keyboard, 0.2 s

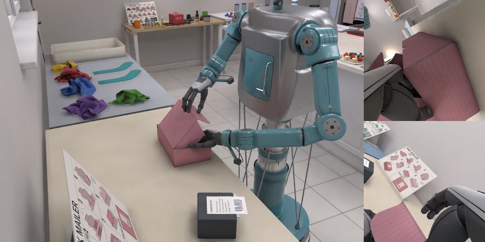R 30 523 1166, -26 92 -31, -59 -40 -70, 60, tips 14 11 124, 21 86 125, 4 86 125. L 12 636 1087, -95 25 -16, 18 4 -98, 0, tips 13 -40 122, 19 -52 124, 5 -53 125. Base. Camera 718, -1 44 90, 100 3 0

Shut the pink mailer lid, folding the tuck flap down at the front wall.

R> a9 f16 s4 i4 l3 z9 thumb 1 -3 0 L> index 0 2 -1
